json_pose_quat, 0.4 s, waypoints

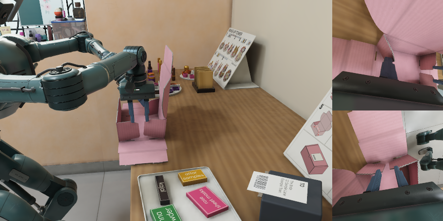R 496 -165 879, 2 0 -100, -99 12 -2, 37. L 538 26 861, 53 -35 -77, -19 -93 30, 0. Base. Camera 395 -1077 1259, 19 91 -36, 98 -22 -3
{"right": {"position": [0.496, -0.165, 0.879], "rotation": [0.008, -0.663, 0.749, -0.008], "gripper": 0.037}, "left": {"position": [0.538, 0.026, 0.861], "rotation": [0.174, 0.939, -0.046, 0.292], "gripper": 0.000}, "base": [0.000, 0.000, 0.000]}

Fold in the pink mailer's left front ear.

{"right": {"position": [0.493, -0.169, 0.861], "rotation": [-0.004, -0.657, 0.754, -0.004], "gripper": 0.041}, "left": {"position": [0.478, 0.065, 0.915], "rotation": [0.203, 0.968, -0.050, 0.137]}, "base": [0.000, 0.001, -0.001]}
